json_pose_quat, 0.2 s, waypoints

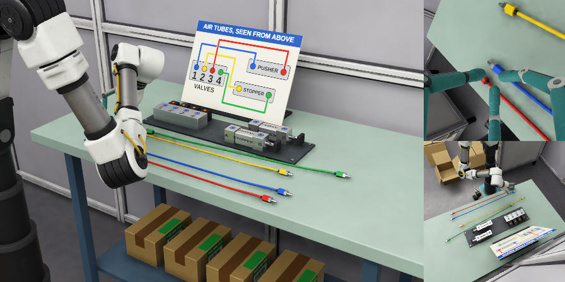R 425 -24 68, 5 62 -79, -6 -78 -62, 18, tips 0 -20 200, 11 7 200, -11 7 200. Base. Camera -763 -1052 759, 78 44 -44, 48 -88 -3
{"arm": {"position": [0.425, -0.024, 0.068], "rotation": [0.327, -0.944, 0.038, -0.012], "gripper": 0.018, "thumb": [0.000, -0.020, 0.200], "index": [0.011, 0.007, 0.200], "middle": [-0.011, 0.007, 0.200]}, "base": [0.000, 0.000, 0.000]}

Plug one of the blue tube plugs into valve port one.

{"arm": {"position": [0.425, -0.010, 0.038], "rotation": [0.327, -0.944, 0.038, -0.014], "index": [0.012, 0.007, 0.200], "middle": [-0.012, 0.007, 0.200]}}
